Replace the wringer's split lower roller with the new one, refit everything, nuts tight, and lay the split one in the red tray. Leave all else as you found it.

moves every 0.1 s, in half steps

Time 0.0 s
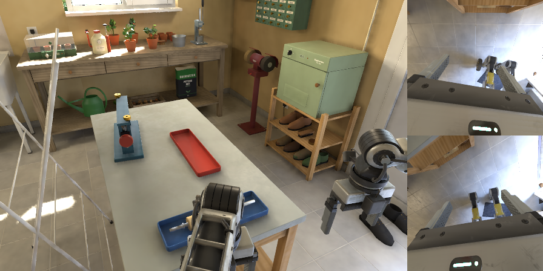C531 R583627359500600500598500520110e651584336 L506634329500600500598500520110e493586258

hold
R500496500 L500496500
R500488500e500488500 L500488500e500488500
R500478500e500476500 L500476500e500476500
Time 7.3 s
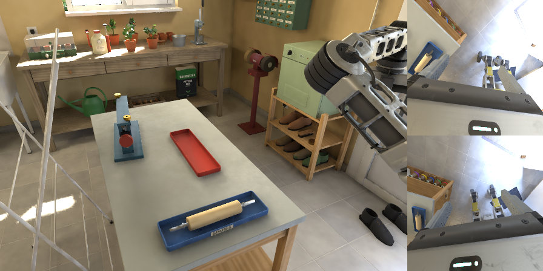C531 R697580396500600500586500449110e732537334 L620587425500600500586500449110e563540382

B561502540
B563503542
B565503543
B567503544
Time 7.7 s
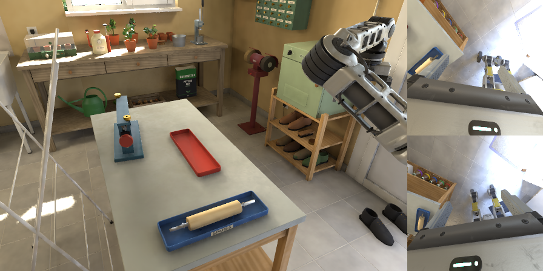C531 R696580426500600500592500460110e739537369 L616587446500600500592500460110e565540396

L498502501 B569502545
B571503546
B572503547
B573503548
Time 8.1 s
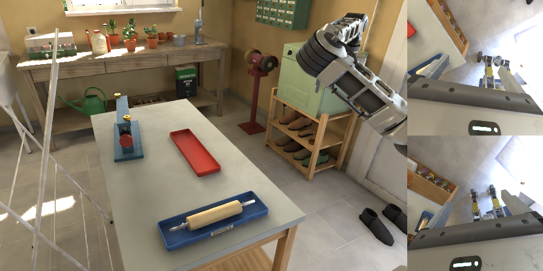C531 R692580460500600500596500474110e742537409 L610587468500600500597500474110e566540411

B573503548
B574503548
B574504549
R498500501 B575504549
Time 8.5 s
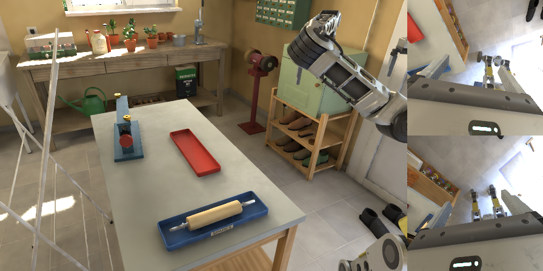C531 R682580494500600500599500488110e739537451 L600587489500600500599500489110e565540427

B575503549
B574503549
B574503548
B573503548
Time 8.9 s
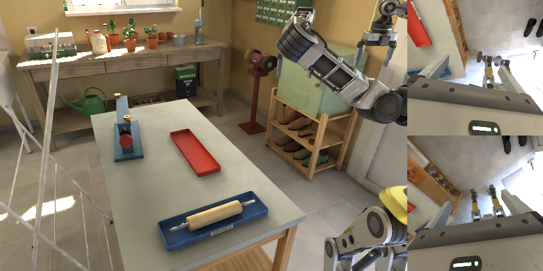C531 R667580526500600500600500503110e730537493 L586587510500600500600500504110e561540442

B572503548
B571503547
B570503545
B569503544
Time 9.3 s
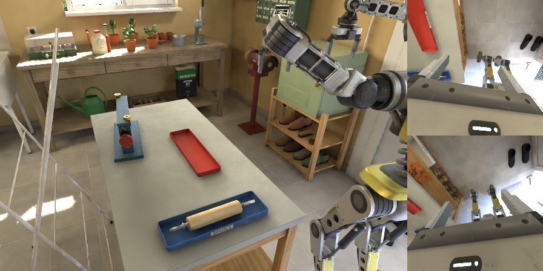C531 R648580555500600500598500518110e715537531 L570587527500600500598500518110e556540456

B567503544
B565503543
B562502541
B560502539
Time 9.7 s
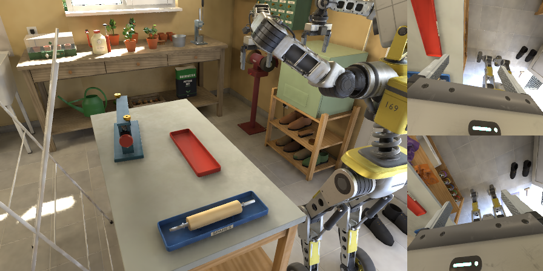C531 R627580579500600500595500531110e697537564 L554587540500600500595500531110e549540469

B558502538
B555502536
L500500500 B552502534
B550502533
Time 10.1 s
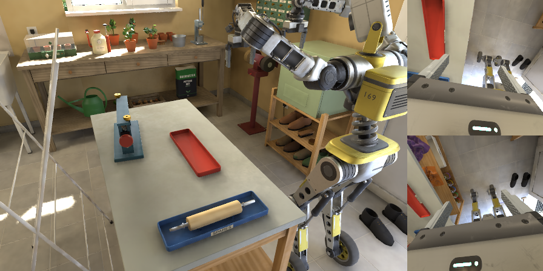C531 R607580596500600500591500541110e678537589 L539587550500600500591500541110e541540478

B547501531
R500500500 B543501528
B539501526
B536501524
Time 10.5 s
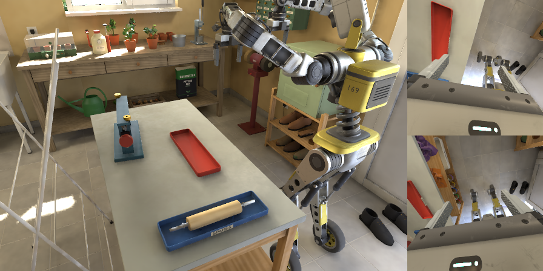C531 R590580609500600500587500549110e661537608 L526587557500600500587500549110e535540485

B533500521
B529500519
B525500517
R502498499 L500498500 B521501514
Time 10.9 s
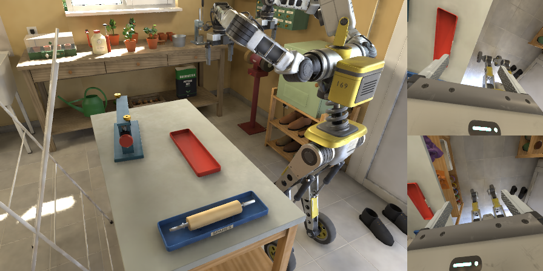C531 R578580616500600500584500554110e649537620 L517587560500600500584500554110e530540490

B518500511
B514500509
L503500500 B510500506
R502500499 B505500504
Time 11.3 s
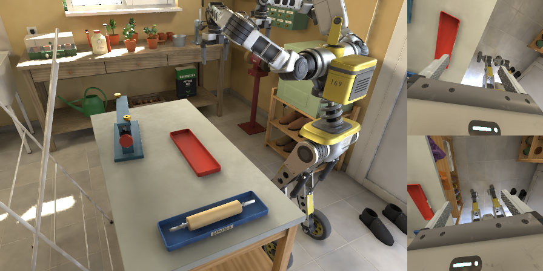C531 R572580620500600500582500557110e643537625 L513587562500600500582500557110e528540492

hold
hold
hold
hold
hold
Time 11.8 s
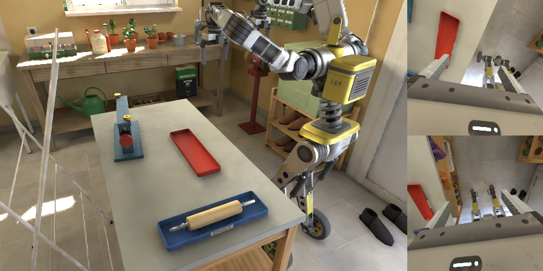C531 R572580620500600500582500557110e643537626 L513587562500600500582500557110e528539492

B503500500
B511500501
B521500503
B531500504
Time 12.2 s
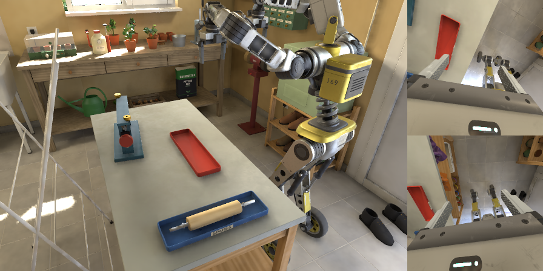C531 R568580624500600500582500557110e640537629 L509587566500600500582500557110e526540495

B540500505
B547500506
B554500506
B559501507
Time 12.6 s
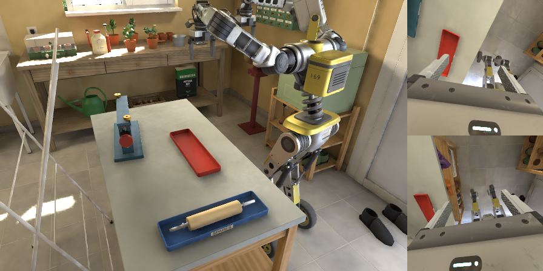C531 R554580641500600500581500559110e627537646 L496587582500600500581500559110e515540510

B563501508
B566501508
B568500508
B567500508
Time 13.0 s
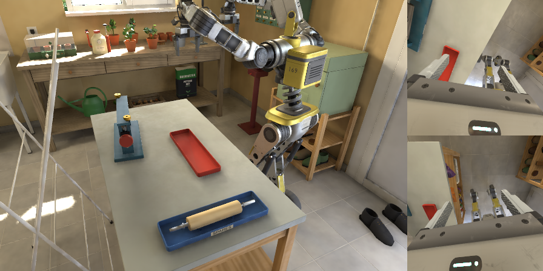C531 R534580663500600500579500561110e607537669 L478587602500600500579500561110e499540530

B565500508
B562501508
B558501507
B552500506
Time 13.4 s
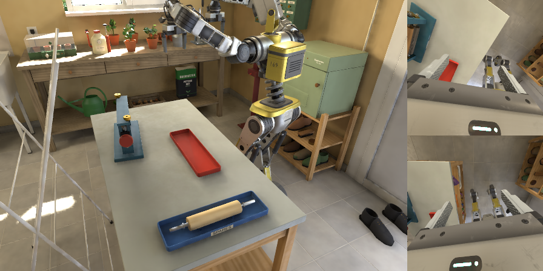C531 R515580682500600500578500562110e588537691 L460587621500600500578500563110e483539550

B545500505
B537500505
B528500504
B518500502
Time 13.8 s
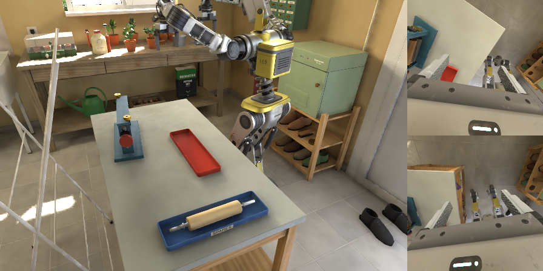C531 R504580693500600500577500564110e576537704 L450587631500600500577500564110e473539561

B508500501
hold
hold
hold
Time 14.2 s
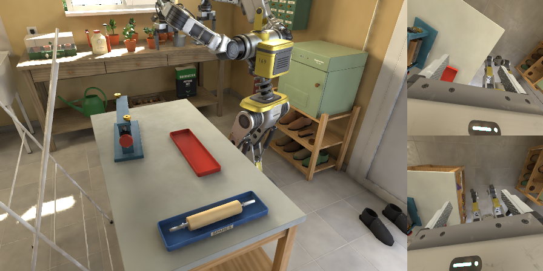C531 R504580693500600500577500564110e574537705 L450587631500600500577500564110e472539563

hold
hold
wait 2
L499500498
L495498496
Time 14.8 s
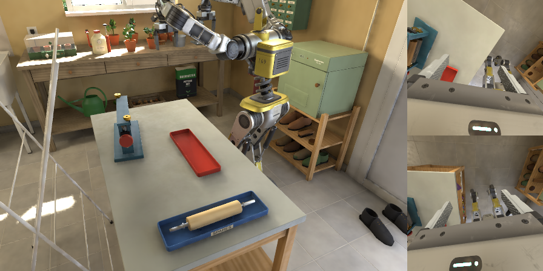C531 R504580694500600500577500564110e574537705 L450587631500600500577500564110e472540563

L487496492501500502500
L480494485504502502500e505502487
L471492476505502504500e508504480
L465488471505502504500e507508475
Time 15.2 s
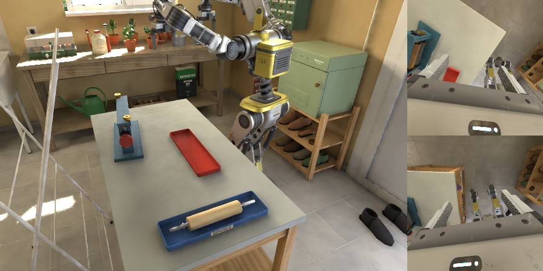C531 R504580694500600500577500564110e574537706 L446586628498600502578500563110e472540560

L459488466505504504500e506510474
L453490457506506505500e508512470
L449492448509506506500e510516466
L447492442509506506500e512518465
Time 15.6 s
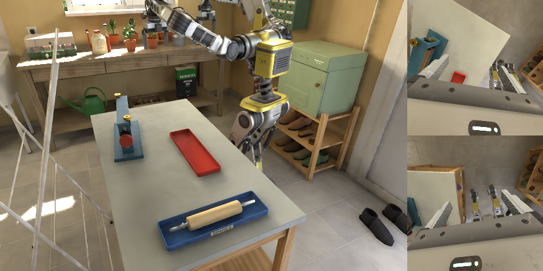C531 R504580694500600500577500564110e574537706 L436583619495600508580499560110e474543553

L445496436506508505500e509524467
L446502430506510505500e507528465
L445510426506510505500e507532465
L447518425506512505500e507536468
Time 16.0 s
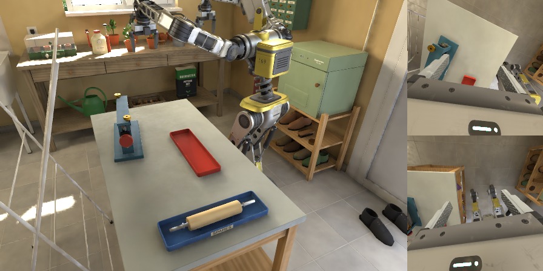C531 R504580694500600500577500564110e574537706 L424584603492599515584499554110e476550545

L451526424505516504500e505538472
L455534426505518504500e502544474
L458542430505520504500
L462550436504524502500
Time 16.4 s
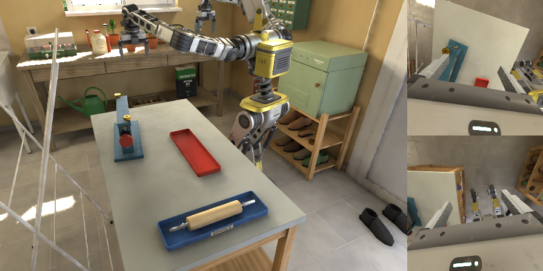C531 R504580694500600500577500564110e574537705 L413591587492597521591498542110e476560540

L465556444501526502500e493544493
L469562453501528502500e490548497
L473564462501532502500e487546502
L475562471500536503500e480544509
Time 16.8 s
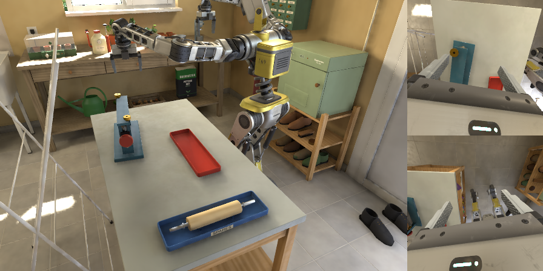C531 R504580694500600500577500564110e574537705 L407604576496597524598499521110e474570539

L476560480497538502500e480540517
L478556489495538503500e478532521
L479550495495540503500
L480540499495540503500
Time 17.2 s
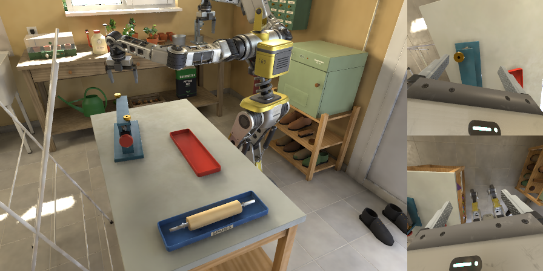C531 R504580694500600500577500564110e574537705 L402617574501597523600501491110e469577544

L482534503493540505500e479518529
Re503496500 L482526505493540505500e481506528
L480518507492540506500e481502528
Re500502500 L477508506490542507500e480496534
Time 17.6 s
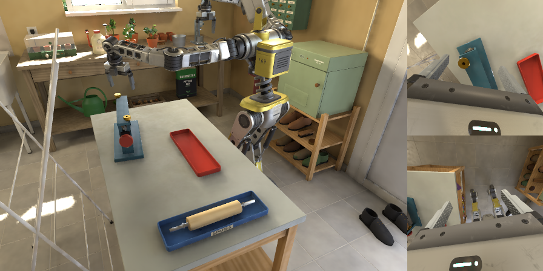C531 R504580693500600500577500564110e574536706 L398623574504598517593503463110e465580550

L479502505490538507500e483494532
Re500502500 L481496501492534506500e487492526
L483492500491530504500e488490528
Re502500499 L484486499491526504500e489488522
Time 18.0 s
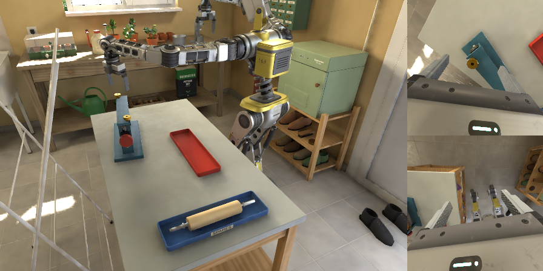C531 R504580694500600500577500564110e574537706 L393622575504600509579503439110e461578557

L486484498492524506500e493486517
L488484496492522506500e496486512
L489484495492516503500
L490486497494514502500
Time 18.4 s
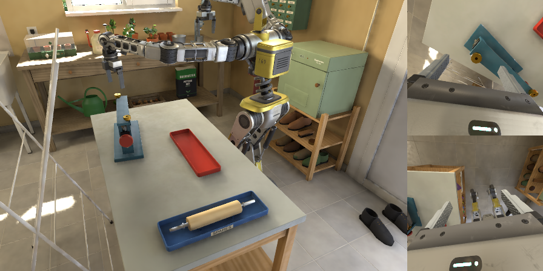C531 R504580694500600500577500564110e574537705 L391618574501600503568501427110e460575560

L493490497495510503500
L496492498497506502500
L498496497498504501500
L498498501
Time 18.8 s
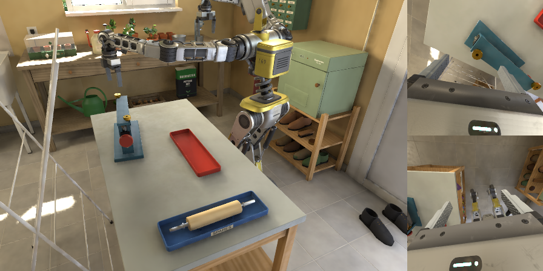C531 R504580694500600500577500564110e574537705 L390617574500600500564500423110e459575562

hold
L500500500
hold
L500504500500500500460
L502512499500500500460
